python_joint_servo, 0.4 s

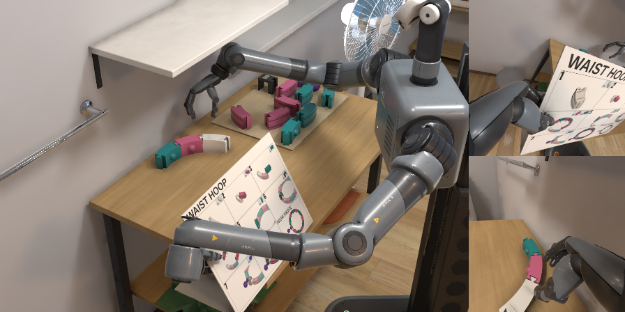R joints 22 55 -3 88 71 -68 8, 634 -405 129, -1 33 -94, 100 8 2, 50, tips 17 14 124, 27 80 125, 6 80 125, -16 80 121. L joints 45 48 -15 60 97 -104 13, 581 301 148, -67 -55 -50, -74 44 51, 0, tips 17 -40 124, 24 -52 126, 6 -54 124, -13 -54 120. Torso joints 614. Camera 510 1409 1205, 1 -82 -57, -100 0 -2
right.servo_j([0.376, 0.959, -0.058, 1.543, 1.237, -1.179, 0.145])
right.gripper.move(0.050)
right.move_thumb(0.017, 0.014, 0.124)
right.move_index(0.027, 0.080, 0.125)
right.move_middle(0.006, 0.080, 0.125)
right.move_ring(-0.016, 0.080, 0.121)
left.servo_j([0.787, 0.833, -0.259, 1.052, 1.691, -1.811, 0.229])
left.gripper.move(0.000)
left.move_thumb(0.017, -0.040, 0.124)
left.move_index(0.024, -0.052, 0.126)
left.move_middle(0.006, -0.054, 0.124)
left.move_ring(-0.013, -0.054, 0.120)
torso.move(0.614)

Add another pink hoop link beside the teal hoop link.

right.servo_j([0.308, 1.041, -0.036, 1.603, 1.278, -1.209, -0.133])
right.move_thumb(0.017, 0.013, 0.124)
left.servo_j([0.788, 0.834, -0.260, 1.055, 1.690, -1.812, 0.232])
left.move_thumb(0.024, -0.073, 0.107)
left.move_index(0.022, -0.032, 0.116)
left.move_middle(0.006, -0.048, 0.122)
left.move_ring(-0.013, -0.050, 0.118)
